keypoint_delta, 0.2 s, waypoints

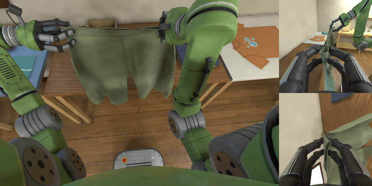R 94 310 417, -13 61 78, 0 79 -62, 0, tips 19 -9 148, 18 7 147, -18 6 148, -18 -8 147. L -228 315 389, 96 17 23, 24 0 -97, 0, tips 18 6 145, 18 -10 145, -18 -8 141, -18 8 141. Base. Head -5 62. Camera 810, 0 88 47, 100 0 0

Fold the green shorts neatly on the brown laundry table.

R500499498501500501501500501t499532480i500459470m500460469r500540472 L500499498500500501500500501t500486491i500515494m500513494r500488494 B500500500
